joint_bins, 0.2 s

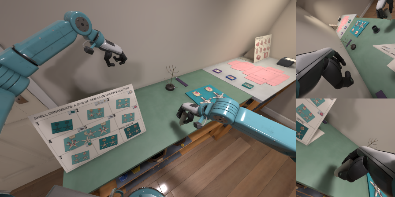R joints 63 46 -67 117 46 -63 40, 490 -116 123, 1 9 -100, 87 50 5, 21, tips 15 27 124, 21 63 125, 4 63 125. L joints 100 47 -71 78 88 -71 -23, 627 269 326, 18 15 -97, -64 76 0, 12, tips 17 -28 106, 18 -66 108, 7 -44 74. Torso joints 291. Base. Head 10 44. Camera 155 16 570, 71 13 -70, 18 -98 0

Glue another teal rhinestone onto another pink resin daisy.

128 127 128 127 128 128 128 16 128 128 128 128 128 128 128 128 128 128 128 128 127 128 128 127 33 128 128 128 128 128 128 128 128 128 128 104 160 127 128 128
